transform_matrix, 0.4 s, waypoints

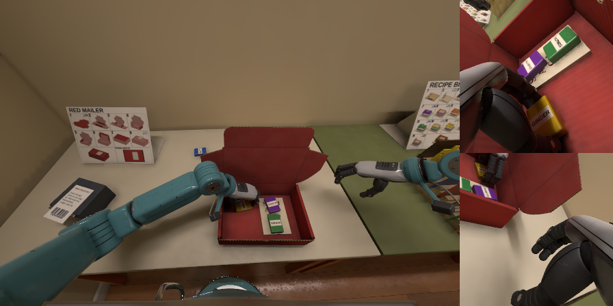R 398 -381 118, 4 5 -100, 64 77 7, 59, tips 15 10 124, 21 84 125, 4 84 125. L 386 -50 18, 4 0 -100, -23 97 -1, 51, tips 14 -11 124, 21 -76 125, 4 -77 125. Base. Head 0 48. Camera 139 0 566, 67 0 -74, 0 -100 0
right matrix: -0.768 0.638 0.045 0.398 0.640 0.767 0.049 -0.381 -0.003 0.066 -0.998 0.118; gripper: 0.059; thumb: 0.015 0.010 0.124; index: 0.021 0.084 0.125; middle: 0.004 0.084 0.125
left matrix: -0.973 -0.230 0.037 0.386 -0.230 0.973 0.000 -0.050 -0.036 -0.008 -0.999 0.018; gripper: 0.051; thumb: 0.014 -0.011 0.124; index: 0.021 -0.076 0.125; middle: 0.004 -0.077 0.125
base: 0.000 0.000 0.000
head: -0.001 0.837

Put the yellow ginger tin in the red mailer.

right gripper: 0.060; thumb: 0.015 0.009 0.124
left matrix: -0.973 -0.230 0.037 0.386 -0.230 0.973 0.000 -0.050 -0.036 -0.009 -0.999 0.018; gripper: 0.055; thumb: 0.014 -0.008 0.124; index: 0.021 -0.079 0.126; middle: 0.004 -0.080 0.125
head: -0.003 0.839
